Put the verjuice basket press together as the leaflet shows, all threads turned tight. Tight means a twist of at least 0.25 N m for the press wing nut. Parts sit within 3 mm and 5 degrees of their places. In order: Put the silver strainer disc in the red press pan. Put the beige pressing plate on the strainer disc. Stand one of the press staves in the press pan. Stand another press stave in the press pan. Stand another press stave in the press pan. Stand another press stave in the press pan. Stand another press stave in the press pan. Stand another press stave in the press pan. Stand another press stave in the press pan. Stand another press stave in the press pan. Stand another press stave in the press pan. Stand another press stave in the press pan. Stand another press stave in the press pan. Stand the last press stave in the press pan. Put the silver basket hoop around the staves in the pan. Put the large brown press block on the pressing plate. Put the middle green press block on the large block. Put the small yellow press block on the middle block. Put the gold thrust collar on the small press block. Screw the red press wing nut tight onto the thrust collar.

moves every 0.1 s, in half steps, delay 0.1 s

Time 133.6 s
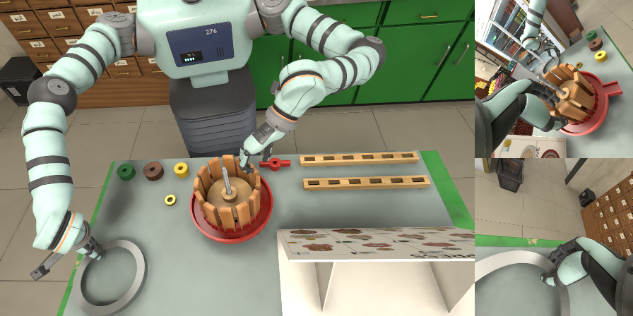C553 R397663305520596479434529569020t513522605i520554606m506556605e392590367 L502625341501600498586500552033t512483605i520437606m506438605e570604402

Rt500504500i500498499m500495500 L619498540t500516500i500485500m500485500
Rt499500500m500495500 L626516541
Rt500501500i500498499m500499500 L617528539503500500500
Rt500508498i499493499m499497499 L583538530
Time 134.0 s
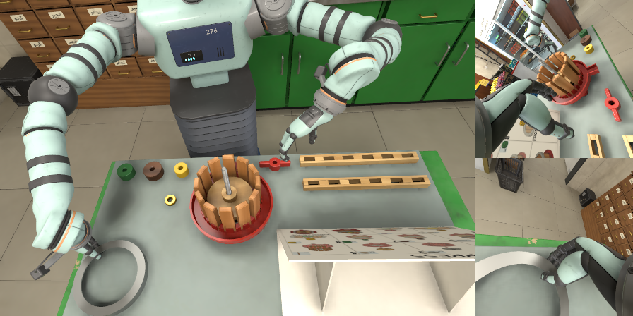C553 R398663305520596479434529569016t513524605i520552605m506551606e392590367 L528625349500600499586501552067t512500605i520421606m506421605e584602417

Rt501516495i499491498m499495497 L548540517
Rt502520493i498489497m499492496 L519526508
R498496503
R499482504t502519493i498489496m500492496 L499498502500500500500
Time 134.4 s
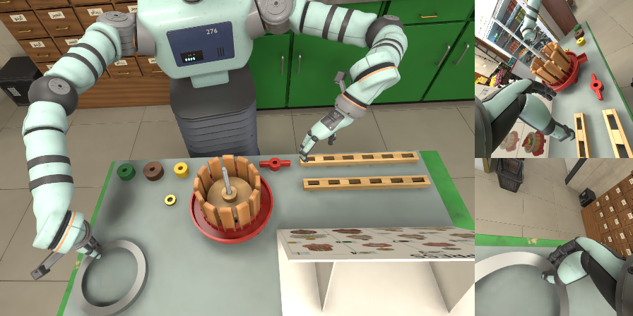C553 R398663305520596479434529569012t513525604i520550606m505550605e392591367 L537632352500600500586500552069t512502605i520420606m506420605e589605426

R499462504498498499500
R501428506498490499500m500492497
R505400507500478500500
R511384506500464500500
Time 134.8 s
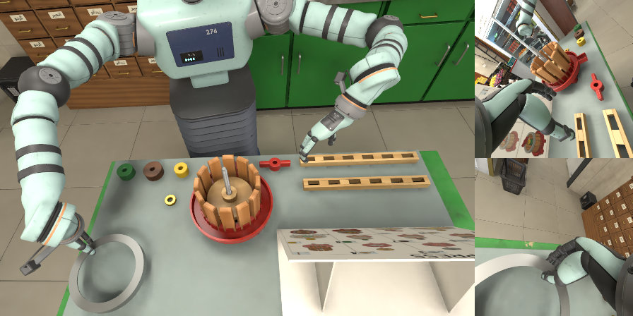C553 R398649305522596481428529563012t513525604i521549605m505551605e390581369 L537632352500600500586500552069t512502605i520420606m506420605e589605426

R521380506498452499500
R534380509498448499500
R545386510500448500500
R561398513500448500500
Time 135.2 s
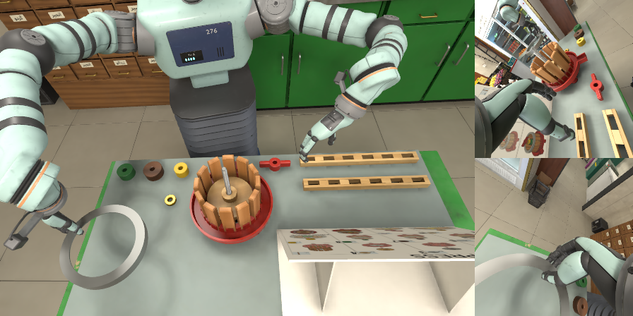C553 R404627307527596488412529536012t513525604i521549605m505551605e390568373 L537632352500600500586500552069t512502605i520420606m506420605e589605426

R579410516501448498500
R595428519501446498500
R606446520498446499500
R612464522498448499500
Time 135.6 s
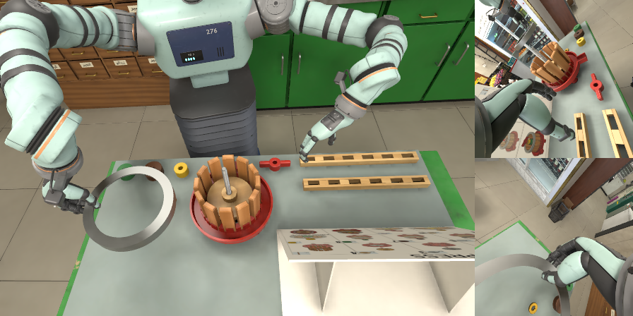C553 R426608311528596502404528493012t512525604i521549605m505551605e401555378 L537632352500600500586500552069t512502605i520420606m506420605e589605426

R615474522501448498500
R617484523501448498500
R617494523500448497500
R612516522500448497500
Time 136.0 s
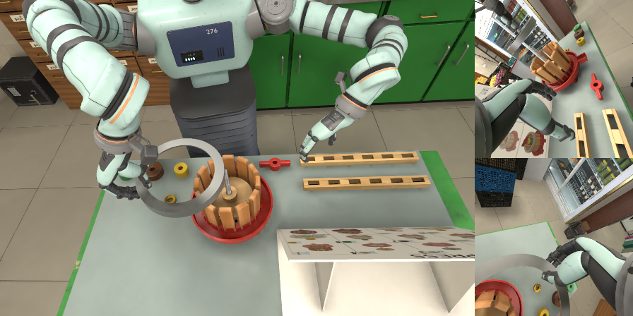C553 R452605316525596513415528456012t512525604i521549605m505551605e413554379 L537632352500600500586500552069t512502605i520420606m506420605e589605426

R601538521500450497500
R569556516500464497500
R535564510501480496500
R512550504501492496500
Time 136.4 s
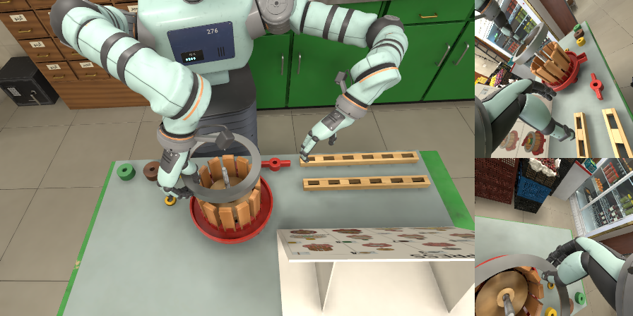C553 R469617319521596520430528434012t512525604i521549605m505551605e420560377 L537632352500600500586500552069t512502605i520420606m506420605e589605426

R500530503
R498512503
hold
hold
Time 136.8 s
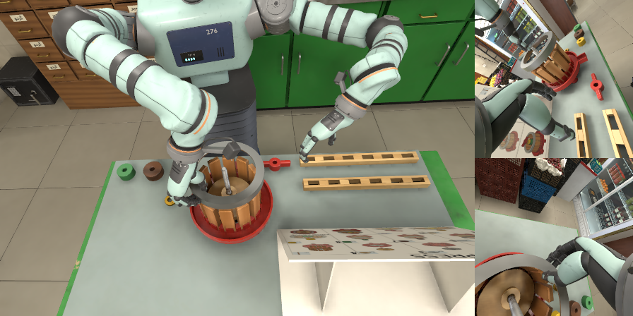C553 R470621319521596520431529434012t512525604i521549605m505551605e420562376 L537632352500600500586500552069t512502605i520420606m506420605e589605426

hold
hold
Rt504519493i497489496
hold
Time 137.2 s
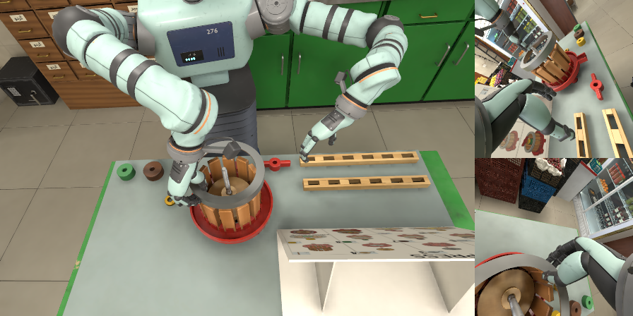C553 R470621319521596520431529434012t512525604i521549605m505551605e420562376 L537632352500600500586500552069t512502605i520420606m506420605e589605426

hold
hold
R495496503
R493498502 L496496505
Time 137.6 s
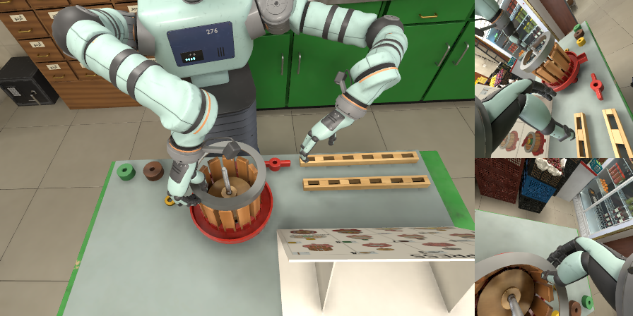C553 R469621319521596520431529434012t514525604i520550606m505550605e420562376 L537632352500600500586500552069t512502605i520420606m506420605e589605426

hold
hold
R496496502
hold
hold
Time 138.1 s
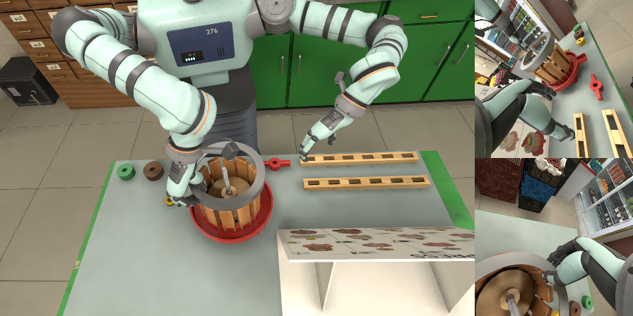C553 R469622319521596520431529434012t514525604i520550606m505550605e420562376 L537632353500600500586500552069t512502605i520420606m506420605e589605426

R495502503501500498500t501519494
R492508504501500496500
R493512502499500494500
R493514502
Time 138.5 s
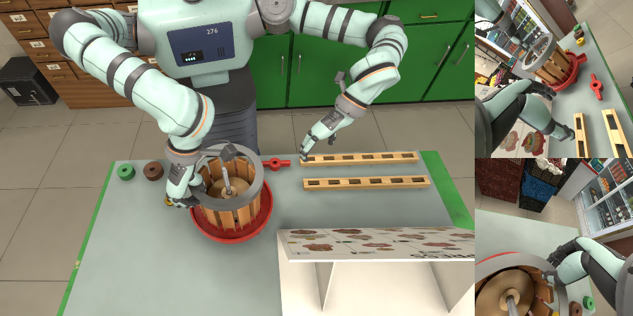C553 R468623319523595520431530434013t513525605i520549606m505550605e418562375 L537632353500600500586500552069t512502605i520420606m506420605e589605426

R495514503500500497500
R498514503
R498514503
R496514502
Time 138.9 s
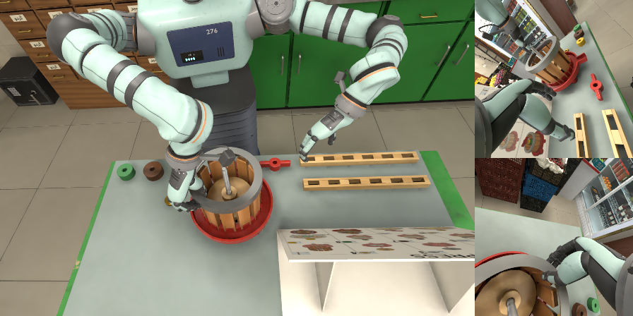C553 R468627319524595519432531434013t512525605i520549605m505550605e417564374 L537632353500600500586500552069t512502605i520420606m506420605e589605426

R496512502
R498512503
R498506503
R498500503
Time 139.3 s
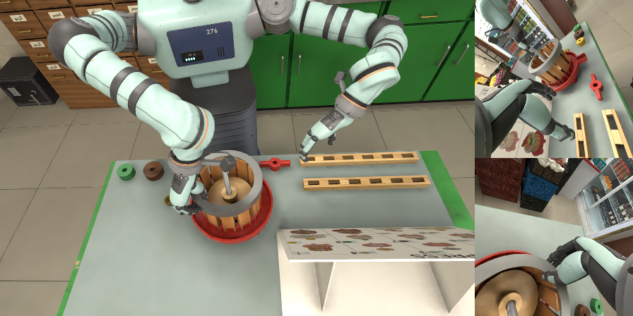C553 R468631319524595519432531434012t512525605i520549605m505550605e417565373 L537632353500600500586500552069t512502605i520420606m506420605e589605426

hold
hold
hold
hold
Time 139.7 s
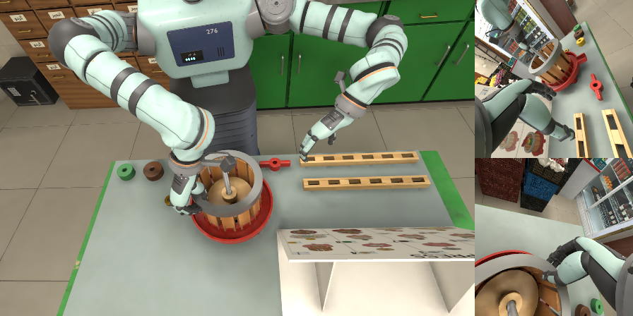C553 R468631319524595519432531434012t512525605i520549605m505550605e417566373 L537632353500600500586500552069t512502605i520420606m506420605e589605426

R498496499
R500496497
R501496498
hold
hold
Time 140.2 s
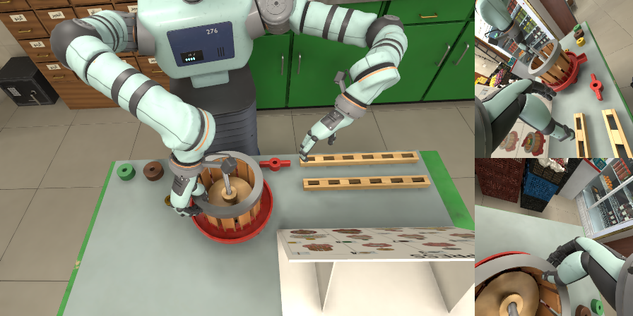C553 R469631318524595519432531434012t512525605i520549605m505550605e417566373 L537632353500600500586500552069t512502605i520420606m506420605e589605426

hold
Rt502510497i499494498m500497498 L479500511
Rt499500500i500499500m500499500 L455502521502496501500
Rt500499500i500501500m500501500 L427506534505488504500
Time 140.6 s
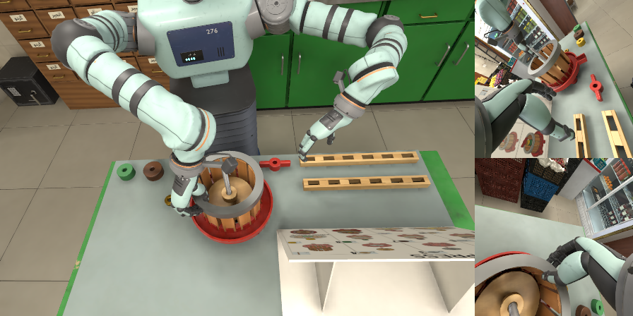C553 R469631318524595519432531434013t512524605i520549606m505550605e418566373 L534633354500600500585500552069t512502605i520420606m506420605e589605426

Rt500499500i500502500m500502500 L404510547506480505500
Rt500499500i500503500m500503500 L392512553508474506500e486510476
R498494503t500498500i500503500m500503500 L388512552509468507500
R498480503t501493499i500509499m500508500 L387512546510468510500
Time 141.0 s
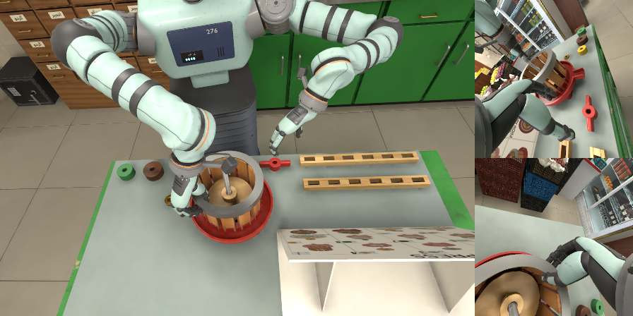C553 R469631318524595520432531434017t512522605i520551606m505552605e417566373 L516635362497600504578500563069t512502605i520420606m506420605e588606424

R496464502499498502500t501499499i500503499m500502500 L387512540510468510500
R494440501496488505500t501496500i500507500m500506500 L385514536509466512500
R493422499492476507500t500492500i500510500m500509500 L382512529507466511500e428524423
R481416498490462510500t500487500i500515500m500515500 L381512521507468511500
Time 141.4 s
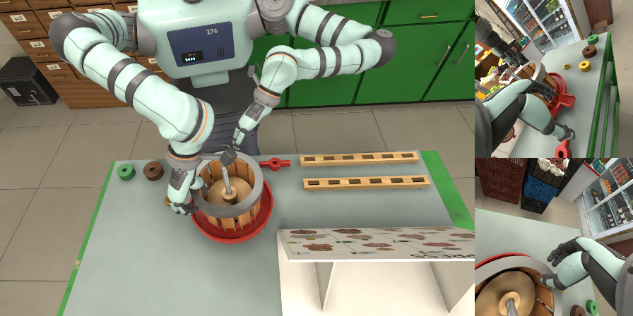C553 R468624318522596519434529431026t513519604i520557605m505557605e418562375 L491639371488599509559500581069t512502605i520420606m506420605e579607411

R468418492486452512500t500485500i500516500m500516500 L379512511506468512500
R453430486483448512500t500490500 L379514501506466512500
R441438481481446511500 L379514491504466514500
R434446481479446507500 L381514483503466512500
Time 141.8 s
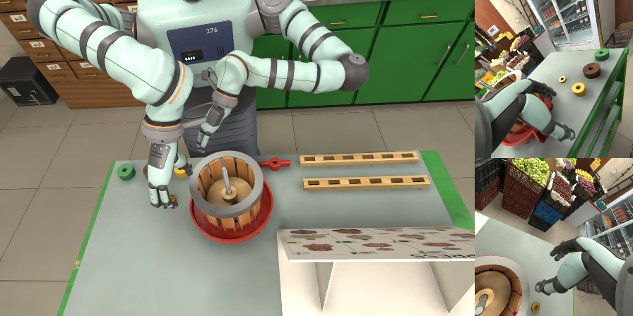C553 R460605315506599513464514408059t513504605i520575605m505575605e406551381 L462643373477597509535500594069t512502605i520420606m506420605e550611391

R435450482481450505500 L382514478503466512500
R446458485485464503500 L383516477502468514500
R462470490492480501500 L391520477500470513500
R484482495496490502500 L415530481500476510500
